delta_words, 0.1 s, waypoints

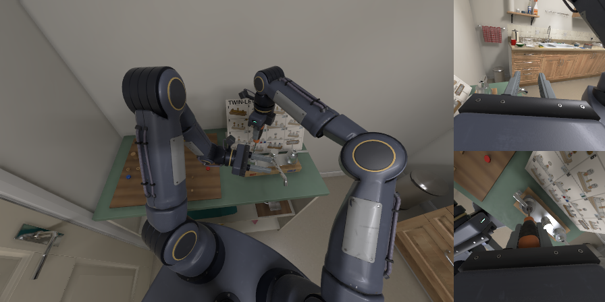R 125 467 455, 1 100 0, 58 0 81, 29. L 146 484 318, 98 5 -21, -21 0 -98, 36. Base. Head 25 52. Camera 1583, 0 79 62, 100 0 0

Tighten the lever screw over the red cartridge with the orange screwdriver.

R down 2 near 2 cw 39 close 28 L right 0 tipaway 0 B500500500 E499500
